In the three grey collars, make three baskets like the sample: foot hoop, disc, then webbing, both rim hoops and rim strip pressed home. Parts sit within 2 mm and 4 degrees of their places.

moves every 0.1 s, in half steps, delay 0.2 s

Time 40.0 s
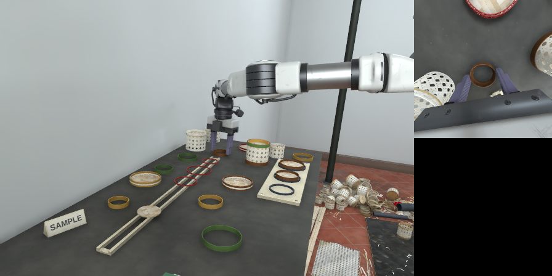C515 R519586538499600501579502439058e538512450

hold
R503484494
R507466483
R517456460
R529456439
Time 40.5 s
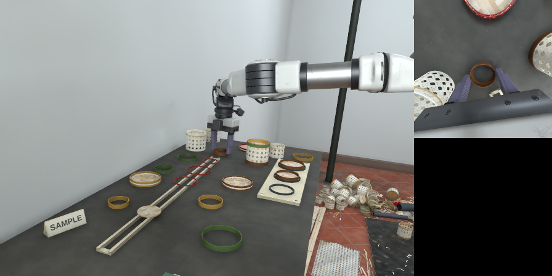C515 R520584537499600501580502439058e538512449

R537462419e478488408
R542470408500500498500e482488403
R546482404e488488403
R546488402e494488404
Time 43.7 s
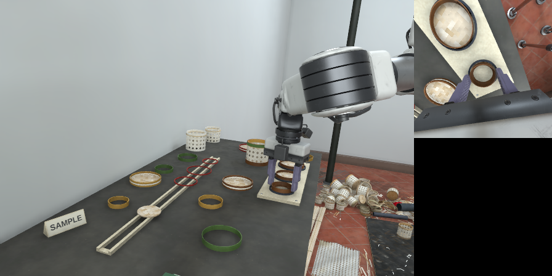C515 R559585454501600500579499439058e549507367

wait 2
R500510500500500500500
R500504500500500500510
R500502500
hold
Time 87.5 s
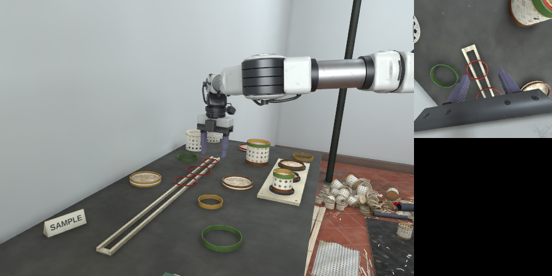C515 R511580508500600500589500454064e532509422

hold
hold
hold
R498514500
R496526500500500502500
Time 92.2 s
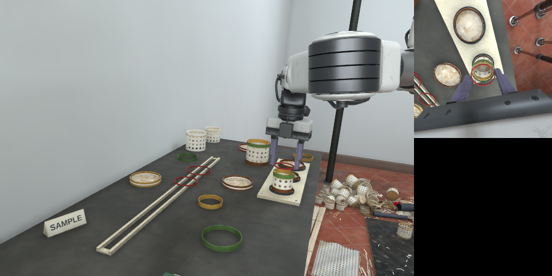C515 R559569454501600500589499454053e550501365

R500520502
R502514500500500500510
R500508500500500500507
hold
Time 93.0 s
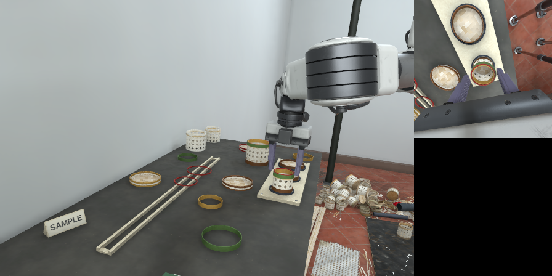C515 R559573455501600500589499454060e549503366

R500494500
R502490498500500500483
hold
R500498500
hold
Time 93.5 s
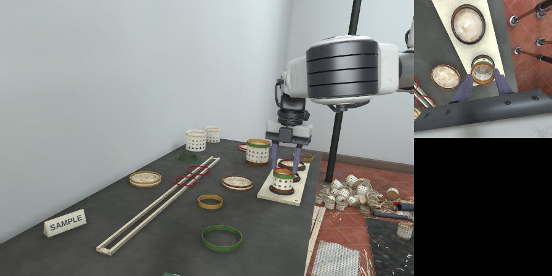C515 R559572454501600500589499454043e549502365

hold
R500506500
R500514500
R500516500
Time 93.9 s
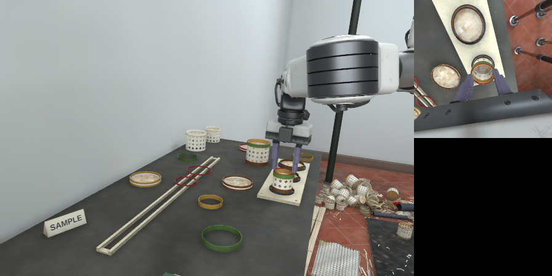C515 R559573454501600500589499454043e549502365

R500518500
R500520502
hold
hold
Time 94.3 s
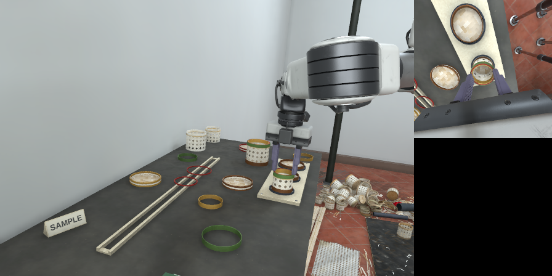C515 R559573454501600500589499454043e549502366

R500498500
R500478500
R500462498
R502456498
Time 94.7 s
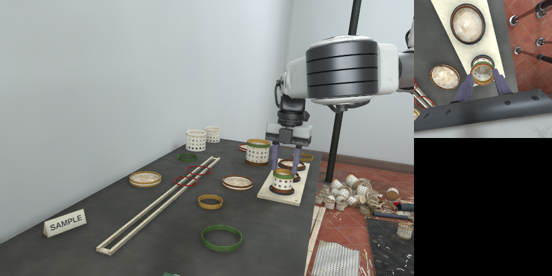C515 R559572455501600500589499454043e549501366

R500466498
R498478500
hold
R500496500
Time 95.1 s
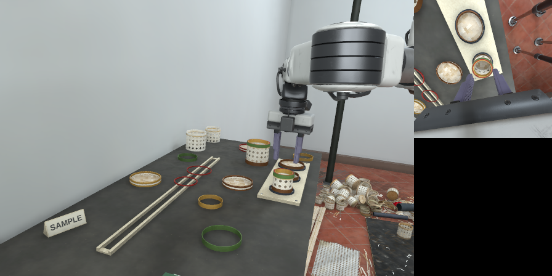C515 R559564454501600500589499454043e550497365

hold
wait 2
B500497500
B500492500
B500485500
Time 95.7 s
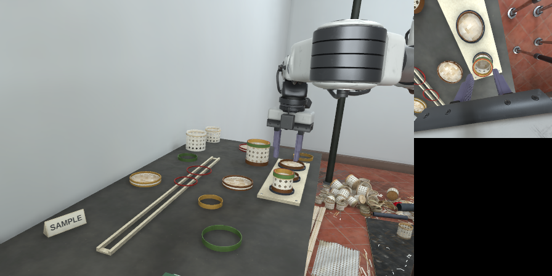C515 R559564454501600500589499454043e550497365

B500479500
B501474500
B501469500
B501465500
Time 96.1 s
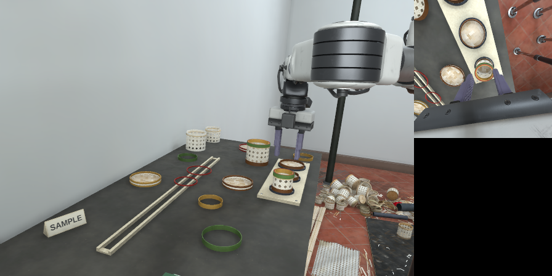C515 R562564461501600500589499454043e553497373

B500462500
B500460500
B500458500
B501457500
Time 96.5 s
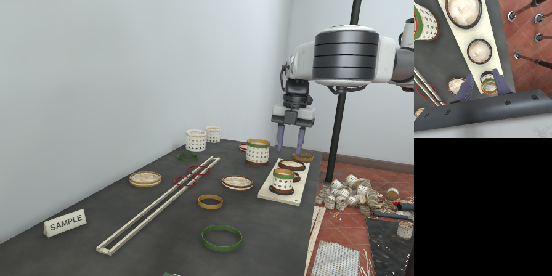C515 R567564475501600500589499454043e559497387

B501458500
B501460500
B500462500
B500464500
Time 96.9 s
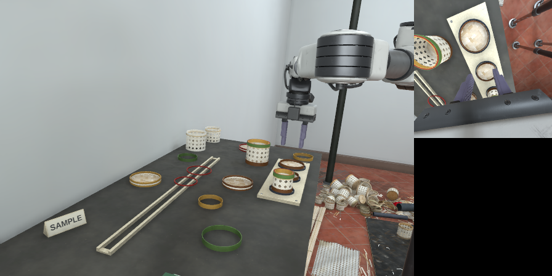C515 R573564492501600500589499454043e565497404

B500468500
B501473500
B501479500
B500484500
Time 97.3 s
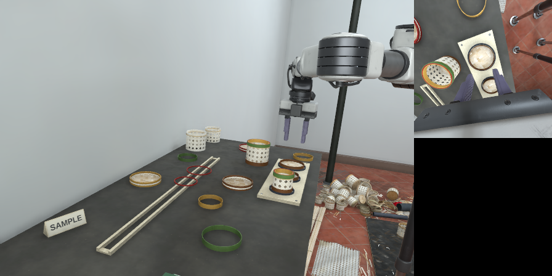C515 R579564506501600500589499454043e570497417

B500490500
hold
hold
hold
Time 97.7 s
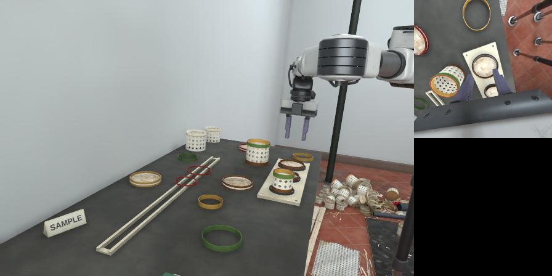C515 R581564511501600500589499454043e572497421

hold
hold
hold
hold
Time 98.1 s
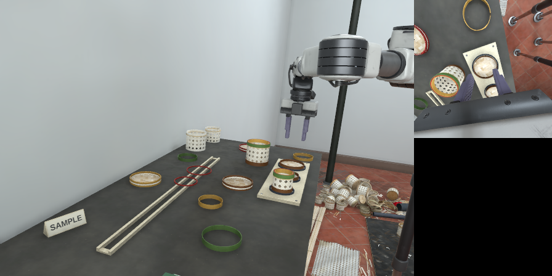C515 R581564511501600500589499454043e572497421

R485498507
R467496517
R444498527
R427498536500500500540
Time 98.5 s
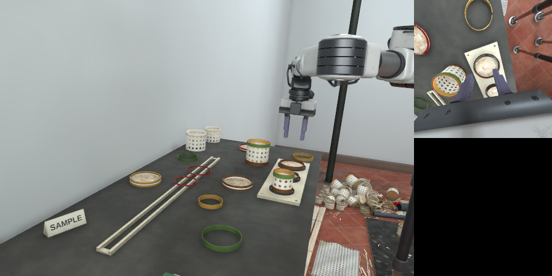C515 R577563513501600500589499454043e571497423

R415500543500500500540
R410500546500500502540
R406500546500500502540
R404500546500500502534e474508548
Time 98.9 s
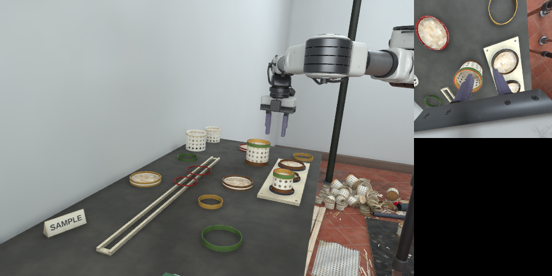C515 R560563521500600500589499454055e565497431

R406502546e474512554
R406504546
R406504548
R406504548
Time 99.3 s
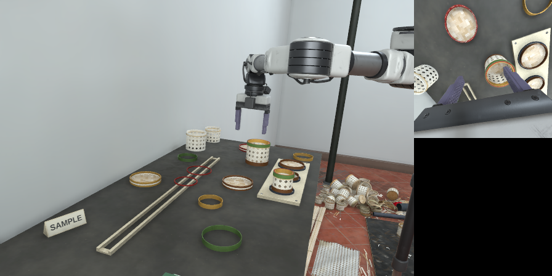C515 R540563531500600500589500454089e559498443

R406506546
R406506546
R406508546
R408508546
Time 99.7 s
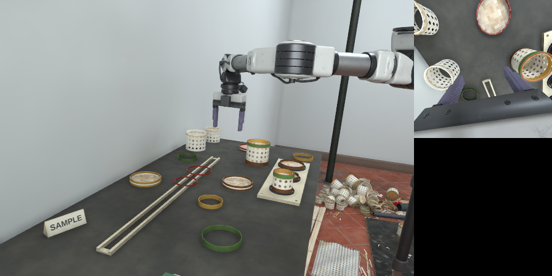C515 R519564542499600500589501454089e555499458

R415510541
R427510536500500500500
R448510526
R467510517
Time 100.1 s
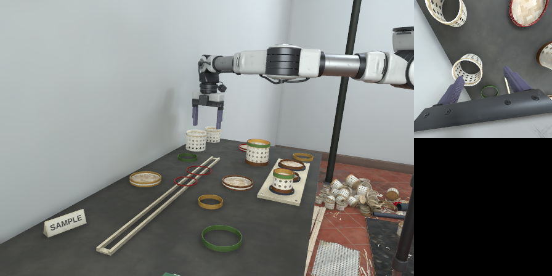C515 R503565550499600500589501454089e553501472

R483508507
hold
hold
hold
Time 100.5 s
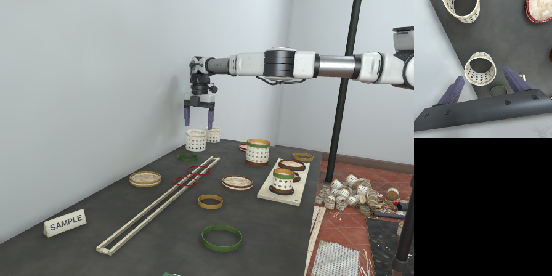C515 R496566553499600500589502454089e554503483

hold
R494506501
R490514503
R492518505
R498518502
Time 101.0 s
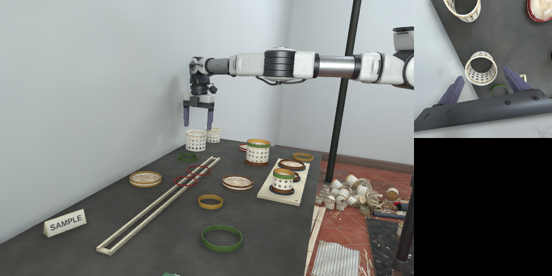C515 R495567553498600500589502454089e554503483

R500518500
R500518500
R500512502
hold
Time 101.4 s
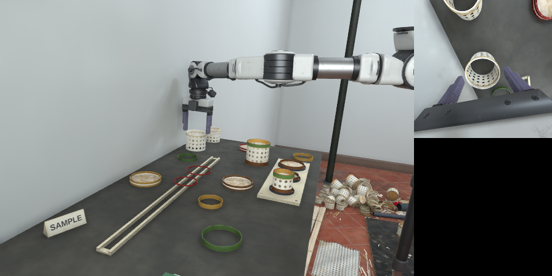C515 R495571554498600500589502454089e554505484

hold
R500500498500500500485
hold
R500500500
hold
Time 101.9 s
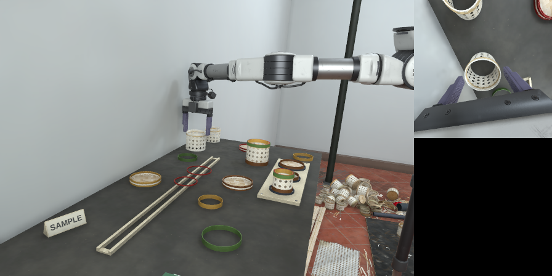C515 R495572554498600500589502454089e554506484

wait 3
R500500500500500500496
hold
hold
R511486493
R525470486
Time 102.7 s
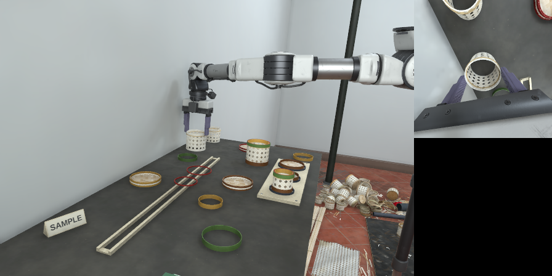C515 R495572554498600500589502454077e554506485

R544454474
R563448465502500500500
R579446455
R586450451
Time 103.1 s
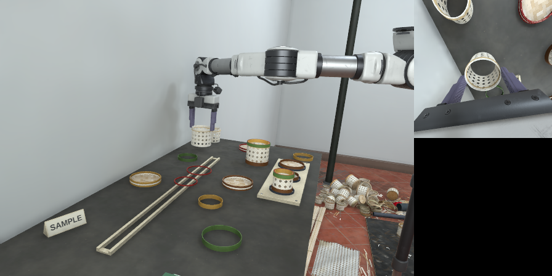C515 R504564549498600501589502454077e554500472

R590452450e515478414
R592454448
R592458448
R594464446
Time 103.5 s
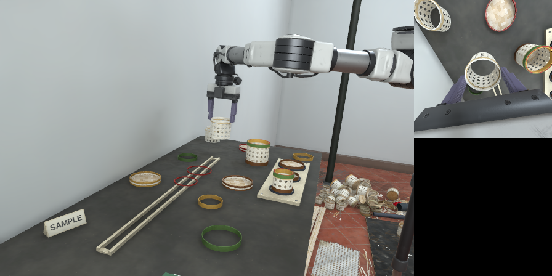C515 R523554538498600501589502454077e557495453

R594468448
R596470446
R598476446
R598484446
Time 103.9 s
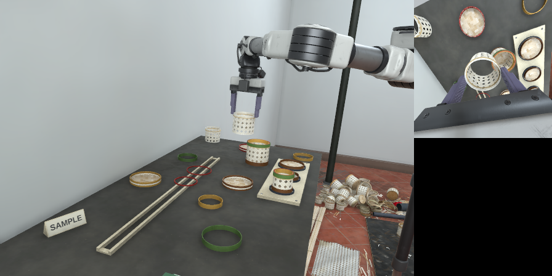C515 R543547527499600501589501454077e563490437

R598494446
R598506446
R594526448
R586546453e532528455
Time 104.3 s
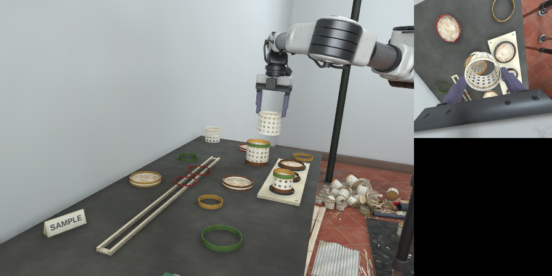C515 R564546515500600500589501454077e571488424

R563564467
R540572479
R521562488
R510544495
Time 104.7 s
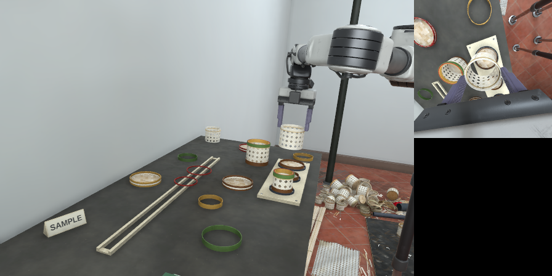C515 R578558507501600500589500454077e576495416

R502522500
hold
hold
hold
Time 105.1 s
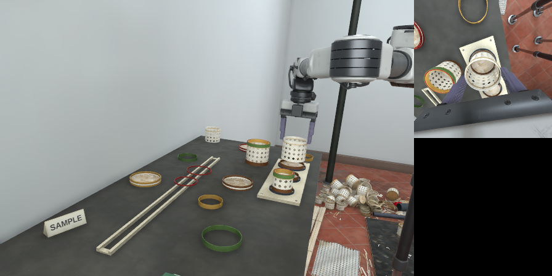C515 R579564506501600500589499454077e576497416

R500500500
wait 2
R500512500
R498524500498500500500
R498526500
R500520500
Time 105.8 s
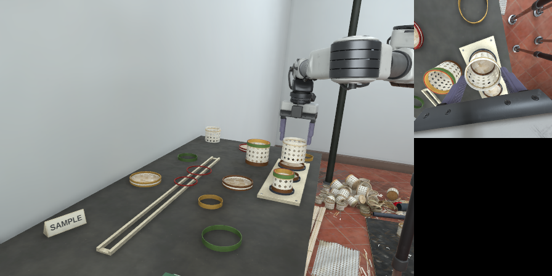C515 R579567506501600500589499454077e576498416

R500516500
R500514500
R500516500
R500520500
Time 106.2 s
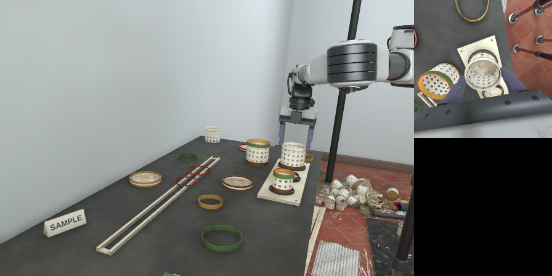C515 R579570506501600499589499454077e575500417

R500518500500500500505
hold
hold
hold
hold
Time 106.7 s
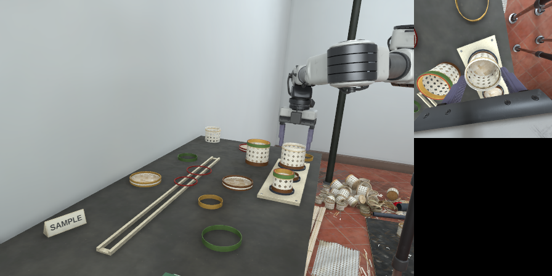C515 R579570506500600499589499454077e575500417

hold
hold
R500510500
R500502500500500500510
R500502500500500500509
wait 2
R500500500
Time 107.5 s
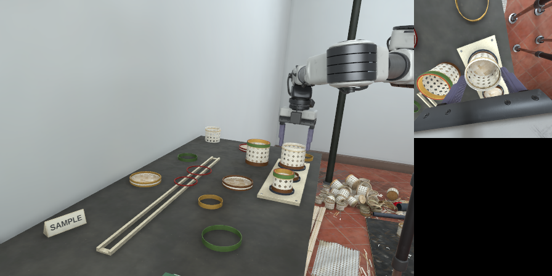C515 R579570506501600499589499454085e575500417

hold
hold
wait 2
R498482500
R495464506
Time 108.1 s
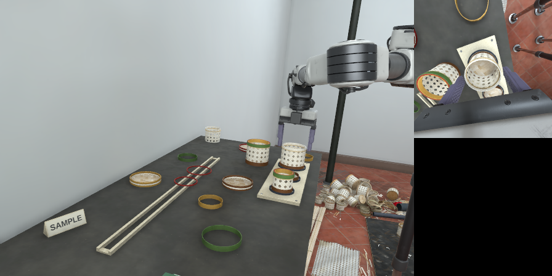C515 R579570506501600499589499454086e575500417

R476462530
R455472556500500500490
R438482575e450500568
R433490582e450506576
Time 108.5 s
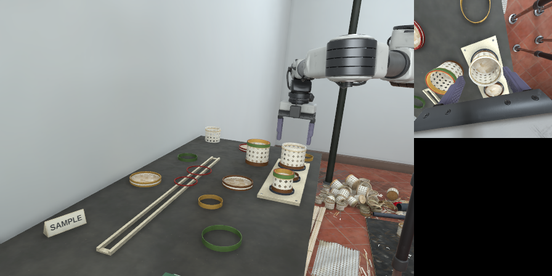C515 R576564510500600499589500454086e571496422

R433496584e453508584
R431498586
R431504586
R431508584
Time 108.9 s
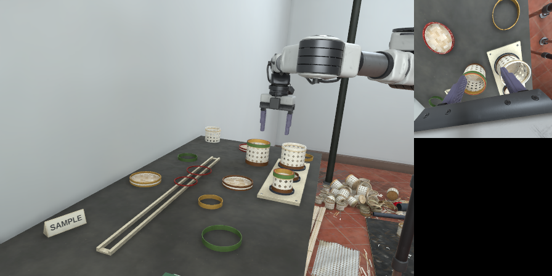C515 R562561528500600499589499454076e561497440

R431508584
R431508584502500502500
R431510584
R431512584
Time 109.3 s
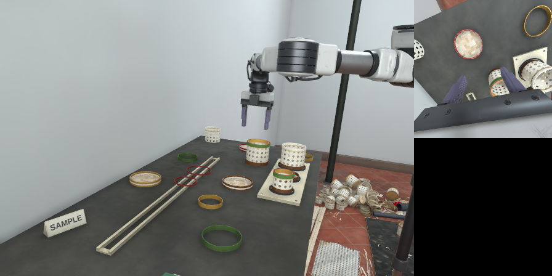C515 R547562546500600500589500454076e555498459

R431512584
R431514584
R431516582
R432518580
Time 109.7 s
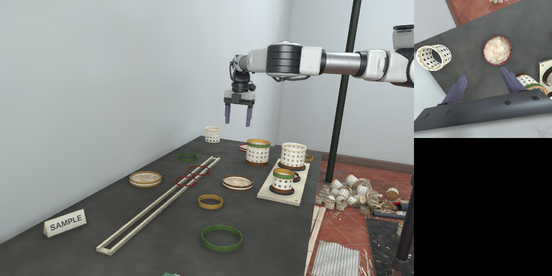C515 R532564564499600500589501454076e553500479

R436518574
R445518565
R460518548
R472516530500500500500
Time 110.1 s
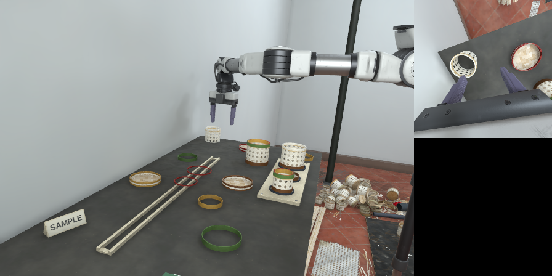C515 R518567581499600501589502454076e557503501

R485510513
hold
hold
R498500498500500502500
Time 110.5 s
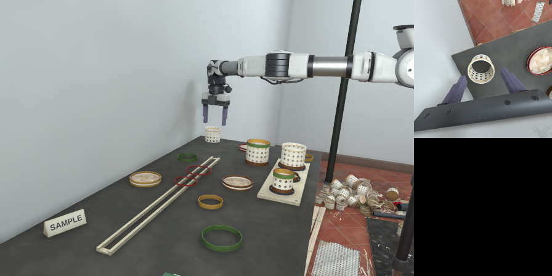C515 R513569587499600501589501454076e560504509

hold
R500500500
hold
hold
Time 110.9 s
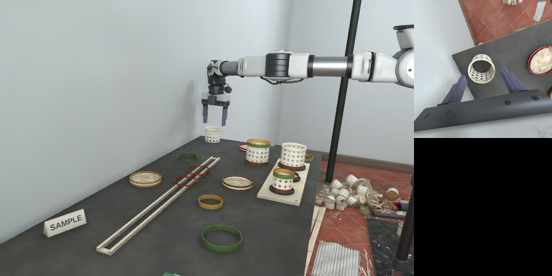C515 R513569587498600501589502454076e560504509

R496506500
R494514502
R496518502
R498518500
R500518498
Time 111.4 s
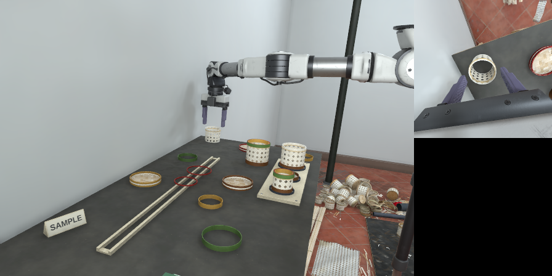C515 R512571588498600501589502454076e560505510

R500518500
R500512500
hold
hold
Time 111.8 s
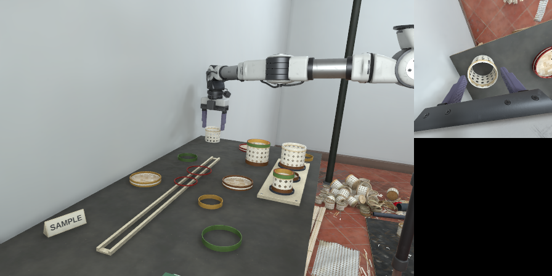C515 R512574588498600501589502454076e561507510

R500500500500500500486
hold
hold
hold
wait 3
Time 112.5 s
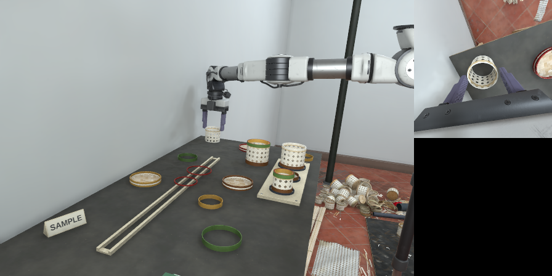C515 R512574587498600501589502454065e561507510

R500500500500500500496
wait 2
R503484494
R509466483
R519450460
R531448439
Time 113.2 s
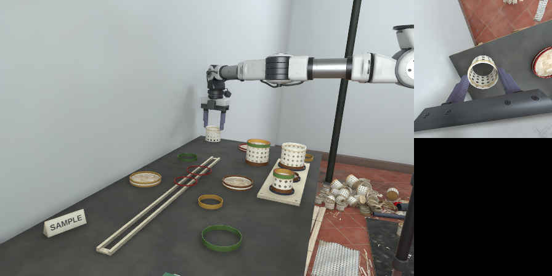C515 R513572587498600501589502454065e560506509

R538450423e475478390
R545458414
R548464408500500498500
R550468405
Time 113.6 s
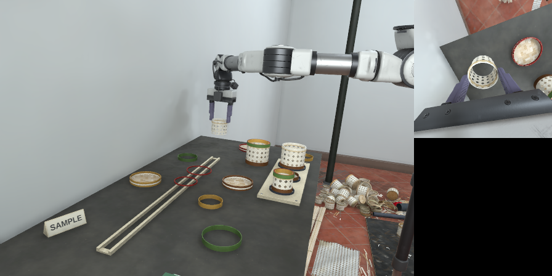C515 R521562571498600501589502454065e554500485

R550472403
R550478403500500498500
R550482401
R550484401
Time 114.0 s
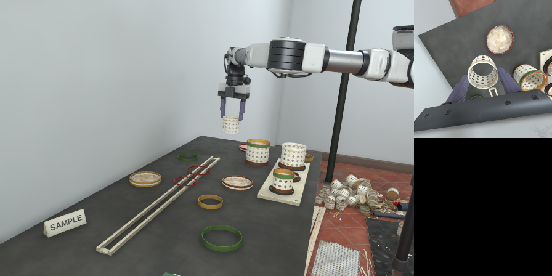C515 R532556550498600501589502454065e555496462

R550486401
R552488403
R552492401
R550494401
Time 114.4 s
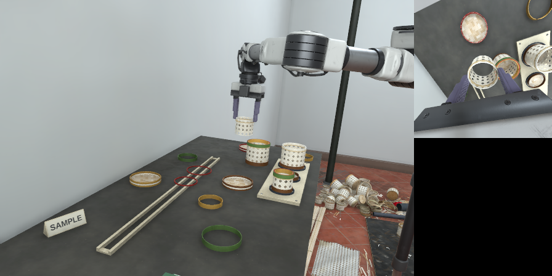C515 R542553529499600501589501454065e561494440

R550498401
R552502401
R552506401
R550512401e583512411
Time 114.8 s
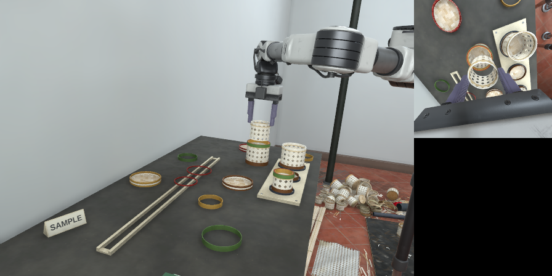C515 R552553511500600501589501454065e570493425

R548520404e589518416
R548528408e592516428
R541540420e587520438
R533548437
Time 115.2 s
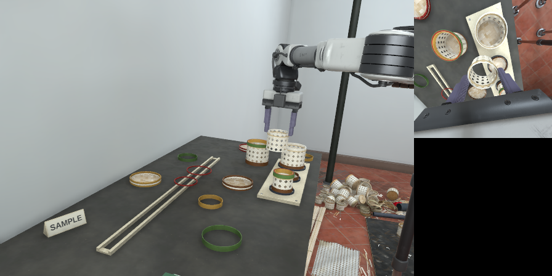C515 R564557488500600501589500454065e592496402

R519546462
R509536483498500500500
R502520496
R500506500
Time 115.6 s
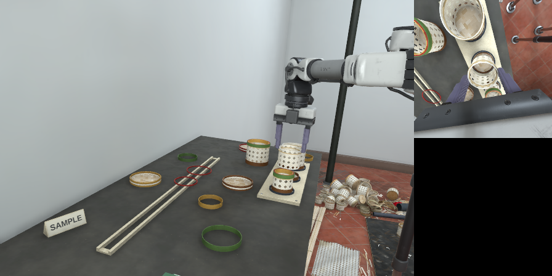C515 R569566479501600500589500454065e603500395

hold
hold
hold
R498514502
R498526504
